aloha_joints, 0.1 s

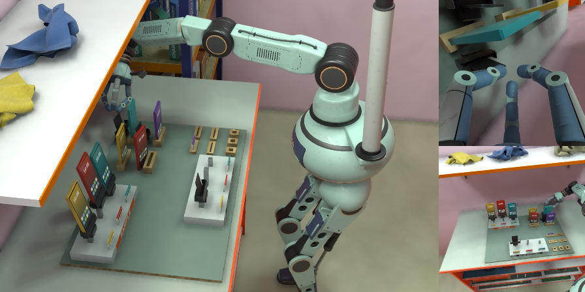R joints 25 73 28 53 88 -63, 687 -113 122, 21 76 -62, 80 23 55, 18, tips 0 -17 146, 15 9 146, -15 9 147. Torso joints 306. Base. Camera 514 1472 1231, -9 -77 -63, -99 11 0
[0.438, 1.272, 0.486, 0.929, 1.541, -1.103, 0.13, 0.000, -0.017, 0.146, 0.015, 0.009, 0.146, -0.015, 0.009, 0.147, 0.306, 0.000, 0.000, 0.000]

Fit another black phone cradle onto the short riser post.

[0.438, 1.265, 0.510, 0.928, 1.530, -1.114, 0.13, 0.000, -0.017, 0.146, 0.014, 0.008, 0.146, -0.014, 0.009, 0.146, 0.306, 0.000, 0.000, 0.000]
